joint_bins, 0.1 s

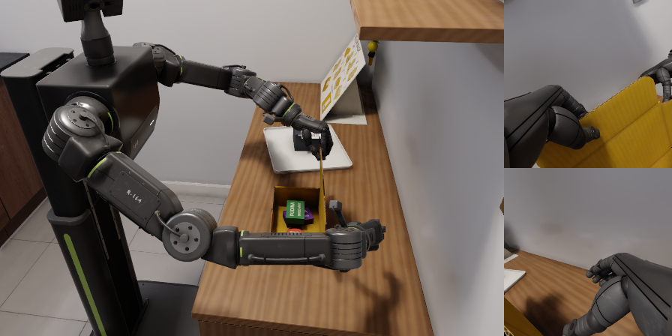R joints 54 21 -28 46 91 -66 -3, 665 -132 157, -25 78 -58, 96 28 -3, 70, tips 13 -2 104, 17 80 105, 3 81 105, -10 81 102, -23 82 89. L joints 63 34 -66 112 26 -65 72, 581 24 248, 31 -32 -89, -93 10 -36, 0, tips 13 -32 104, 17 -43 106, 4 -41 104, -11 -39 102, -23 -40 92. Torso joints 752. Base. Camera 526 -858 801, -12 82 -56, 99 13 -2

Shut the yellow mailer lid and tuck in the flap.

128 128 128 127 128 128 128 222 128 128 128 128 128 128 128 128 128 128 128 128 128 128 128 121 130 127 133 110 131 133 0 128 128 128 128 128 128 128 128 128 128 128 128 128 128 128 128 128 128 128
